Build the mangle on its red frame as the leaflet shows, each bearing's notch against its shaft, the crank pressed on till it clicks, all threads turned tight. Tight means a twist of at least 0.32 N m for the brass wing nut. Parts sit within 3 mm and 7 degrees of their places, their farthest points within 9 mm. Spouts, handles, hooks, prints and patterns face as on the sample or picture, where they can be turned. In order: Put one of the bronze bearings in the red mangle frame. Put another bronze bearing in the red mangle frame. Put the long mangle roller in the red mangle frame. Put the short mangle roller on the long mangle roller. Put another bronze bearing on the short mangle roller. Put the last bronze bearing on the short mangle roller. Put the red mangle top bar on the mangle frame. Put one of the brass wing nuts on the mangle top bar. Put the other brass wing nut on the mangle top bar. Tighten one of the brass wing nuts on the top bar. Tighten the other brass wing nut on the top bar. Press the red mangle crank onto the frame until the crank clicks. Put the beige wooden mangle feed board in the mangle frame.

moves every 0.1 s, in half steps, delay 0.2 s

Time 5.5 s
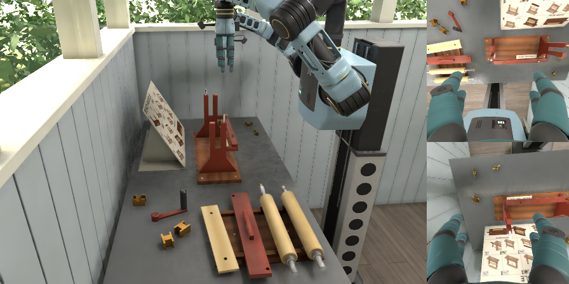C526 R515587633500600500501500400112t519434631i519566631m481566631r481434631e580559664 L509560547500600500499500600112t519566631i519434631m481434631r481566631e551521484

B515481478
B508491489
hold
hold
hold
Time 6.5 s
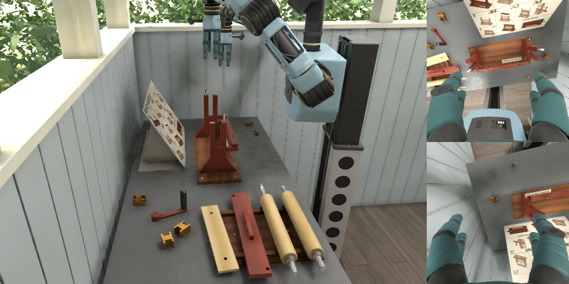C526 R515586656500600500491500400112t519434631i519566631m481566631r481434631e582559680 L500560571500600500509500600112t519566631i519434631m481434631r481566631e535521504

hold
hold
hold
R502510500502494500500t500507500i500493500m500493500r500507500 L495510488500490500500t500493500i500507500m500507500r500493500
R502522498502486500500t500512500i500488500m500488500r500512500 L487520477500478502500t500488500i500512500m500512500r500488500
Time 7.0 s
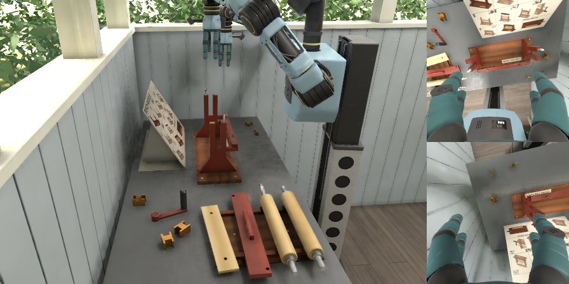C526 R515586655500600500491500400112t519434631i519566631m481566631r481434631e582558680 L500560571500600500509500600112t519566631i519434631m481434631r481566631e535521504

R500542500504474498500t500511500i500489500m500489500r500511500 L478534464500464504500t500488500i500512500m500512500r500488500
R498562500506464497500t500511499i500489499m500489499r500511499 L473544455500452504500t500489500i500511500m500511500r500489500
R496584504508452495500t500511500i500489500m500489500r500511500 L464558444500440504500t500489500i500511500m500511500r500489500
R497602506510442495500t500511500i500489500m500489500r500511500 L457568436501430506500t500489500i500511500m500511500r500489500
R497614506509434493500t500512500i500488500m500488500r500512500 L450576429503422506500t500489500i500511500m500511500r500489500e499500456
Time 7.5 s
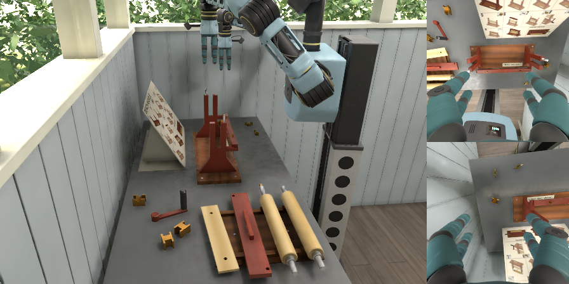C526 R515593656501600502503502400089t519448631i519553631m481553631r481447631e583561681 L497565566499600500492500600089t519552631i519447631m481447631r481553631e534521500

R497622506511428491500t500512500i500489500m500489500r500511500e494532505 L450578425503418506500t500489500i500511500m500511500r500489500
R497624506511426491500t500512500i500489500m500489500r500511500 L450578425505418506500t500489500i500511500m500511500r500489500
R497626508511426489500t500505500i500489500m500489500r500511500 L450578425503418508500t500495500i500511500m500511500r500489500e485520455
R495626509509428487500t500505500i500495500m500495500r500505500 L450578425505418508500t500495500i500505500m500505500r500495500e472534449
R495626509509428487500i500495500m500495500r500505500e470516497 L448580425505418508500t500496500i500505500m500505500r500495500e468544447
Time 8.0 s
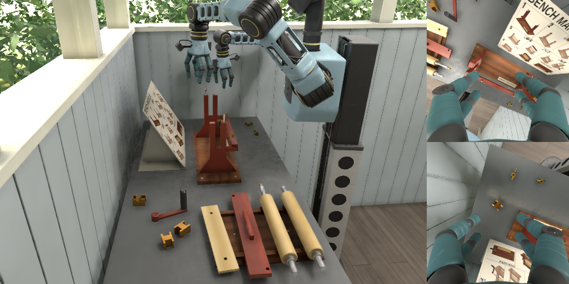C526 R514614658504600509544506410058t519464631i519538631m481538631r481462631e582567681 L487579554496600500445498584059t519536631i519461632m481461632r481539631e534521490

R495622507506430485500t500508499i500490498m500490498r500510498e465520496 L448580425507418507500t500491498i500512497m500512497r500488497e466552445
R497616506507434487500t500501500i500498500m500498500r500502500 L448580427507418507500t500498499i500502499m500502499r500498499e464560446
R497602506505446489500 L450580427507418507500t500501500r500501500e468562447
R498586504505460491500 L450578427507418507500i500497501m500497501r500503501e473564451
R500566502504476496500e473516493 L450578425509418507500e477562454
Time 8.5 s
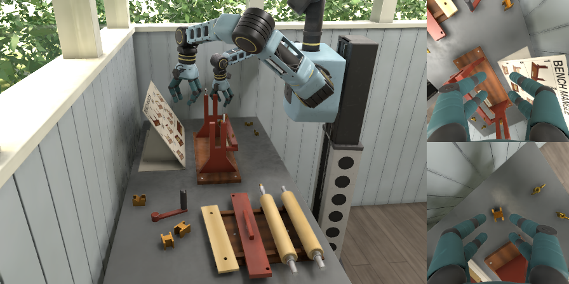C526 R512643660508598519586503449036t519474631i519526631m481526631r481474631e576570681 L474598537491600500406491532035t519526630i519474630m481474630r481526630e528530479

R502546500502488498500e483518496 L450578425509418507500e480560460
R502526498 L450580425511418507500e482560464
R502512498 L450580427511418507500e484560467
L450580427511418509500e487564469
L448580425511418509500e487564475
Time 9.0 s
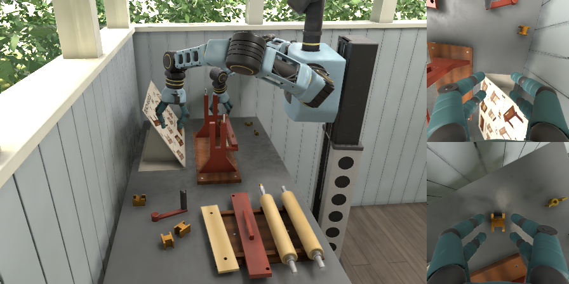C526 R512657661508597522594500466041t519471631i519529631m481529631r481471631e571573680 L463614522487599499405487473041t519529631i519471631m481471631r481529631e523543469

L448580425513418509500
L448578427513420509500e489558487
L448578427515420508500e489560489
L450578427515420508500
L450578427515420508500
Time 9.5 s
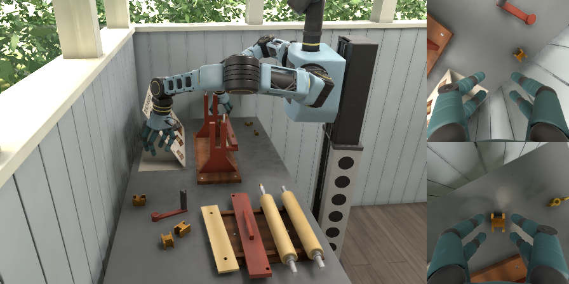C526 R512658661508597522594500466041t519471631i519529631m481529631r481471631e571573680 L451632507482598499438488423041t519529631i519471631m481471631r481529631e521556464

L450576429515422508500
L455574438515430508500
L462568450513442507500
L476558468509462505500
L488546483504480504500
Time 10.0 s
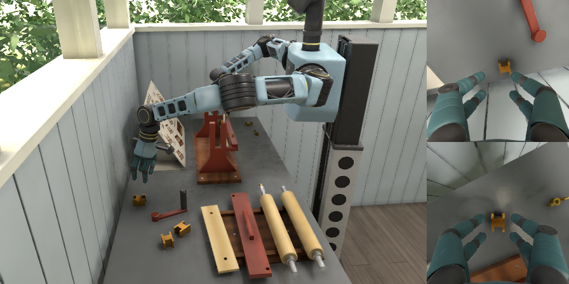C526 R512658661508597522594500466041t519471631i519529631m481529631r481471631e571573680 L440648492479598499490496401041t519529631i519471631m481471631r481529631e518567464

L497528494
hold
hold
hold
hold
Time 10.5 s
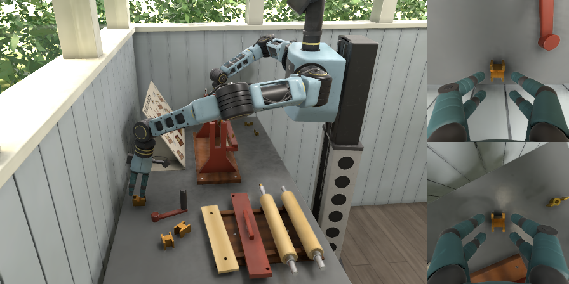C526 R512658661508597522594500466041t519471631i519529631m481529631r481471631e571573680 L437658488477597498507500400041t519529631i519471631m481471631r481529631e517573466

hold
hold
R502498500
L504498500
R500498500
hold
L502498500
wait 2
R504510500 L504510500
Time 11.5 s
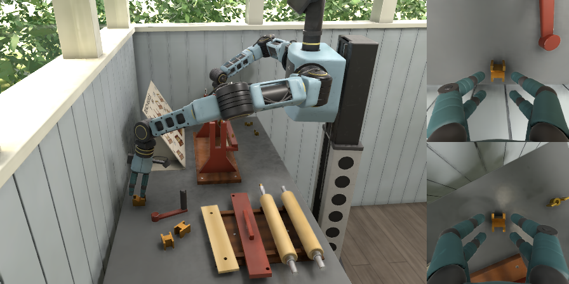C526 R512658661508597522594500466041t519471631i519529631m481529631r481471631e571573680 L437658488477597498507500400041t519529631i519471631m481471631r481529631e517573466

R506522499 L504522498
R506534499 L504534498
R504540498 L502540498
R504540498 L502540498
R504534500t500505500i500494500m500494500r500506500 L502534500t500495500i500505500m500505500r500495500
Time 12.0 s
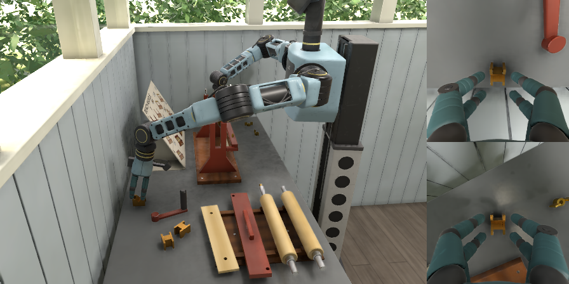C526 R512662661508597522594500466041t519471631i519529631m481529631r481471631e570574679 L437661488477597498507500400041t519529631i519471631m481471631r481529631e516575467

R502522500 L504522500
R502512498t500505500i500494500m500494500r500506500 L504512500t500495500i500505500m500505500r500495500
Rt500505500i500494500m500494500r500506500 Lt500495500i500505500m500505500r500495500
Rt500504499i500494498m500494498r500506498 Lt500495500i500505500m500505500r500495500
Rt500516495i500476491m500476491r500524491 Lt500497499i500506498m500506498r500494498
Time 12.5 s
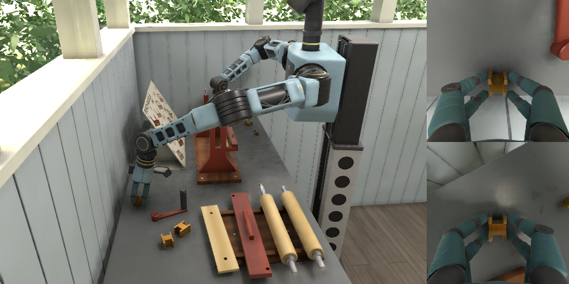C526 R512667661508597522594500466030t519477631i519523631m481523631r481477631e568575679 L437667488477597498507500400031t519524631i519476631m481476631r481524631e516579469

Rt500525488i500463479m500463479r500537479 Lt500486495i500523491m500523491r500477491
Rt500526487i500462478m500462478r500538478 Lt500476488i500537480m500537480r500464480
R502498500t500523490i500465481m500465481r500535481 Lt500474487i500538478m500538478r500462478
Rt500521491i500466482m500466482r500533482 Lt500476489i500537479m500537479r500463479
Rr500533483 Lr500464480
Ri500467482m500467482
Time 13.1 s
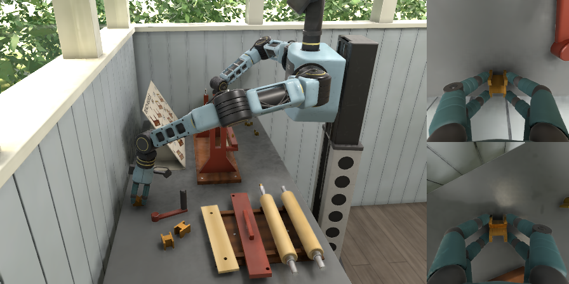C526 R512668661508597522594500466023t519481630i519520631m481520631r481480630e568575679 L437668488477597498507500400023t519519630i519480630m481480630r481520630e516579469

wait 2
R502484500 L504484500
R502468496500496500500 L506470501500504500500
R499444488496482500500 L515452508496518498500
R495426476494466499500 L528438517493534495500
R492406465492448499500 L541428524489554491500
R491396457490434497500 L548424531489566489500
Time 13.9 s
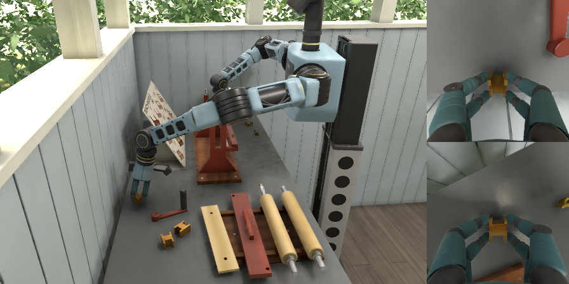C526 R512664660507597522595500469023t519481630i519520631m481520631r481480630e569575679 L438664488477597498504499400023t519519630i519480630m481480631r481519630e516576467

R489390451490424497500 L554424534487574487500
R488388449490420497500 L556424536489576487500
R486388447492418499500 L556424536489578487500e515454486
R486388447492420501500e500474498 L556424536491580487500e511458491
R486388449494420503500e491470495 L556422536491580487500
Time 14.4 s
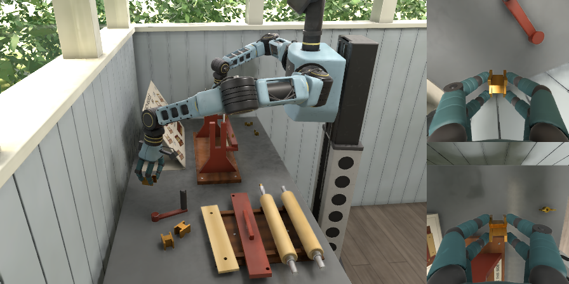C526 R509642652500599516599498515023t519481630i519520631m481520631r481480630e574571680 L447649495483599499460492409023t519519630i519480631m481480631r481519630e520567461

R488388449496420502500 L556422536493580487500
R488390447496418504500 L556422536495578487500
R488394445499418506500 L556424538495578487500
R486398443499420506500t500520492r500532484 L556424538497580486500
R486404441501420508500 L556424538498580486500
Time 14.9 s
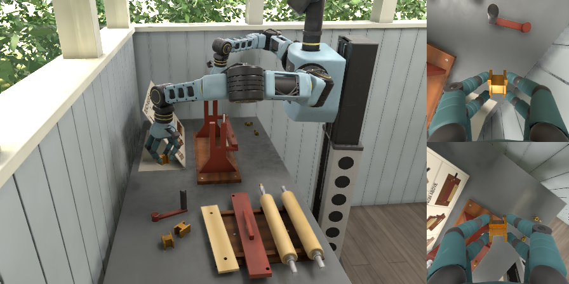C526 R506619641491599509573501568023t519481630i519520631m481520631r481480630e574566680 L459633502491600500416493446023t519519630i519480631m481480631r481519630e523558458

R483414437503420510500 L556424536501580488500t500478490i500536479m500536479r500465480
R483428431503422510500e466460480 L556424536501580488500
R480454424505426510500e459466478 L558426536503580488500
R480480424505434510500e459474478 L558428538503580488500
R486506443505454508500 L559432540505578487500
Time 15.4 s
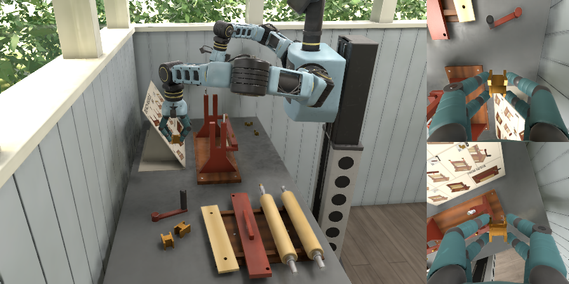C526 R502600628481598502523502597023t519480630i519520631m481520631r481480630e568559677 L470617510500600501400500500023t519519630i519480630m481480630r481519630e526553457

R492522467501472506500i500468483m500468483 L561436542507578487500t500477490i500537479m500537479r500464480
R498522486 L563442541509578487500
Rr500531484 L565448543509580489500
L567456545511580489500e496486515
L569464545513580489500
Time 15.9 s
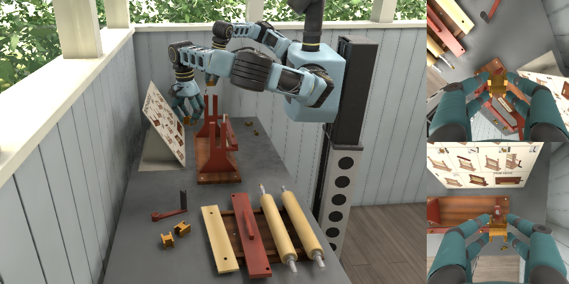C526 R499600617477597498491500600023t519480630i519520631m481520631r481480630e563557674 L482604518509600501416507554023t519519630i519480630m481480631r481519630e526550458

L572476549513578489500
L574488550515578488500
L572496549515574488500
L567504543515566488500
L548514531511546493500
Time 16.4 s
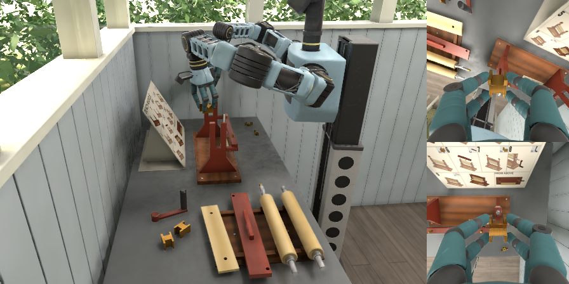C526 R499601617476597498491500600023t519480630i519520631m481520631r481480630e563557675 L497597528517599502460505591023t519519630i519480630m481480631r481519630e525548461

L530524517508526495500t500478490i500536479m500536479r500465480
L515520506504512498500
L506512501
hold
Lt500477490i500537478m500537478r500464480
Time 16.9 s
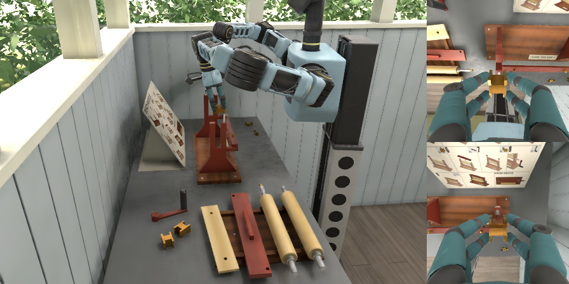C526 R499601617476597498491500600023t519480630i519520631m481520631r481480630e563557675 L506600534522597502490500599023t519519630i519480630m481480630r481519630e523551462

hold
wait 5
R502500500502500500500 L502502498
R502504498 L502506498
R502508498 L500510500498500498500
R500512498502500498500 L500512500
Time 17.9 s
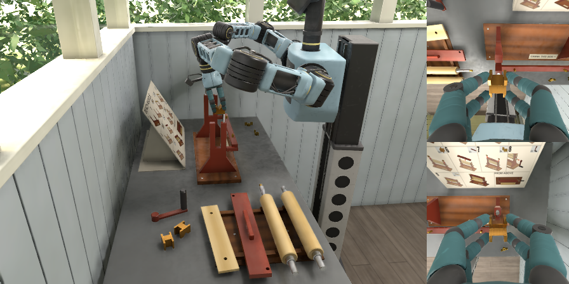C526 R499601617476597498491500600023t519480630i519520631m481520631r481480630e563557675 L506601534523597502491500600023t519519630i519480630m481480630r481519630e523551462

R500512498 L500512500
R500512498 L500512500
R502512498 L500512500
R504512498502500500500 L500512500t500478491i500537479m500537479r500465481
R504512498 L502512500
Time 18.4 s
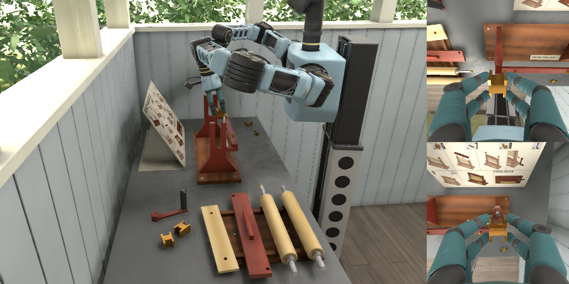C526 R498604617478597499491499600023t519480630i519520631m481520631r481480630e562557674 L505604535524597501491501600023t519519630i519480630m481480630r481519630e522552463

R502512498 L502512500e498498504
R502512500 L502514500
R502512500 L502512500500500500500
R502512500 L502512498
R502512500 L502512498t500479491i500536479m500536479r500466481
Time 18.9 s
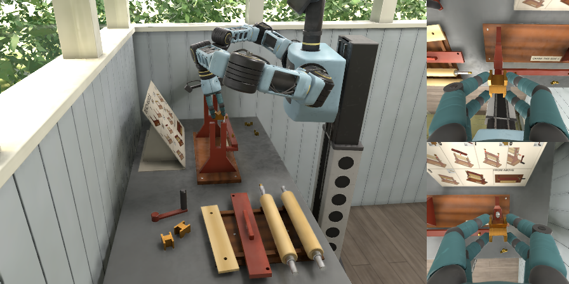C526 R498607617478598500491498600023t519480630i519520631m481520631r481480630e561558674 L505607535524597501491501600023t519519630i519480630m481480630r481520630e522552463

R502512500 L502514498
R504514500 L502514498
R504514498 L502512500
R504512498 L502512500
R502512498 L504512500t500478491r500465481
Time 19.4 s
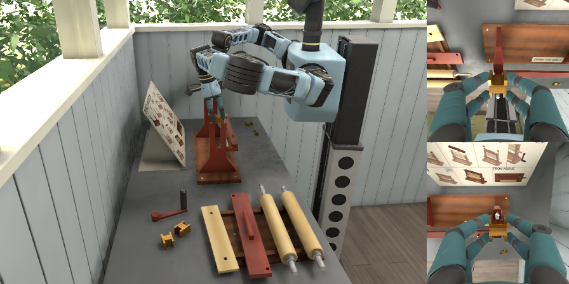C526 R498610617478598500491498600023t519480630i519520631m481520631r481480630e561559674 L505610535524597501491501600023t519520630i519480630m481480630r481520630e521554463

R502512500 L504512498
R502510500 L502510498
hold
hold
hold
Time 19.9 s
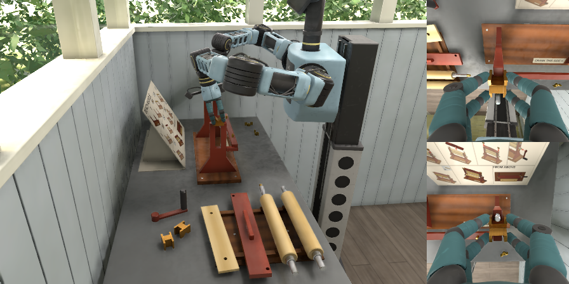C526 R498613617478598500491498600023t519480630i519520631m481520631r481480630e561560675 L505613535524597501491501600023t519519630i519480630m481480630r481520630e521555463

hold
R502512498 L504512500
R502530498 L504530500
R502554498 L502554500
R502572500498502500500 L502572498498500498500
R504580500e496520502 L502582498
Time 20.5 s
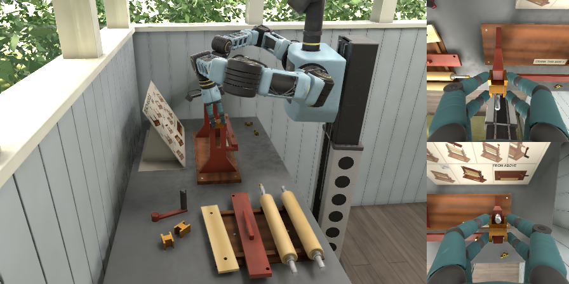C526 R498616617478598500491498600023t519480630i519520631m481520631r481480630e561561675 L505616535524597501491501600023t519519630i519480630m481480630r481520630e521556463

R504580500 L502580498
R504564498 L504564500
R504546498 L504546500
R504530498 L504530500
R502522498 L502522498
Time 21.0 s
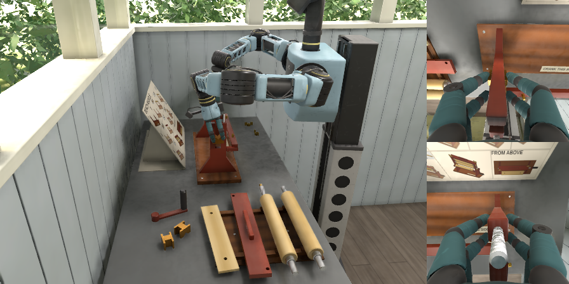C526 R498632617478598499492499600023t519480630i519520631m481520631r481480630e560565675 L505632535525597500491502600023t519520630i519480630m481480630r481520630e518562464

R502514500t500519492i500467482m500467482 L502514498
hold
hold
hold
Rt500510497i500482493m500482493r500517494 Lt500489496i500520492m500520492r500481493
